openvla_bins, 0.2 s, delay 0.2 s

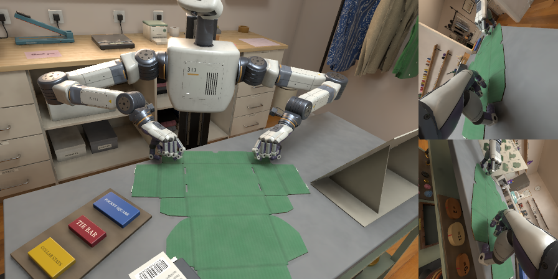R -139 72 895, 3 98 18, 97 1 -24, 28, tips 16 17 106, 16 77 107, 6 44 75, -10 40 67, -22 39 60. L 197 77 948, -11 98 17, 85 0 53, 28, tips 16 -17 106, 16 -76 108, 6 -44 74, -10 -40 66, -22 -39 59. Base. Camera 562, 10 -84 -54

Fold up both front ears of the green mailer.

130 127 128 128 128 127 74 128 128 128 128 128 128 128 128 128 128 128 128 128 128 128 127 127 128 127 127 129 73 128 128 128 128 128 128 128 128 128 128 128 128 128 128 128 128 128 128
